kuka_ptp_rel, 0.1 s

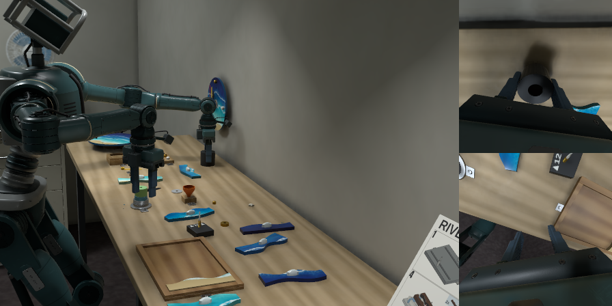R joints 98 77 -96 123 -88 90 -3, 362 -321 138, 1 0 -100, 77 -64 0, 50. L joints 72 43 -71 49 76 -85 6, 581 426 31, 1 0 -100, 4 -100 0, 57. Torso joints 410. Base. Camera 443 -1934 667, 9 96 -25, 100 -9 2

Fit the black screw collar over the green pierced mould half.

R: PTP_REL {A1 0.01, A2 0.05, A3 0.01, A4 0.04, A5 0.00, A6 0.00, A7 -0.01}
L: PTP_REL {A1 0.64, A2 0.50, A3 0.26, A4 1.03, A5 -0.02, A6 -1.07, A7 0.47}
L: GRIP(52.3)
